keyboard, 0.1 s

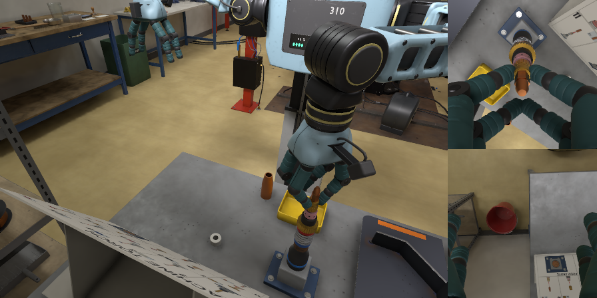R -186 207 724, 0 100 0, 88 0 -48, 112, tips 19 -66 131, 19 66 131, -19 66 131, -19 -66 131. L 137 314 307, 0 100 0, -96 0 -27, 8, tips 19 12 130, 19 -13 130, -19 -5 127, -19 5 127. Base. Camera 554, 0 59 81, 100 0 0

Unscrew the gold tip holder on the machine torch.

L> a2 s3 q13 x8
